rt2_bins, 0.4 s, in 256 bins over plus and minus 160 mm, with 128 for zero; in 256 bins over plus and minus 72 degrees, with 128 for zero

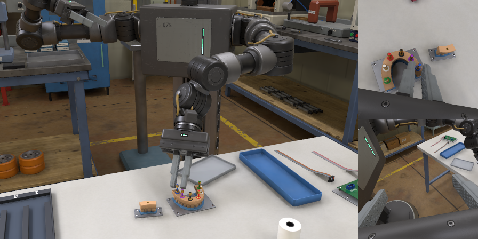R 378 -226 340, -8 90 -42, 99 13 10, 110. L 787 177 47, 70 4 -72, 6 -100 0, 13. Camera 1464 377 480, -89 -26 -37, -28 96 0

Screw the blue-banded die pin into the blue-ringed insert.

0 128 128 128 128 128 128 0 132 129 133 123 150 123 226
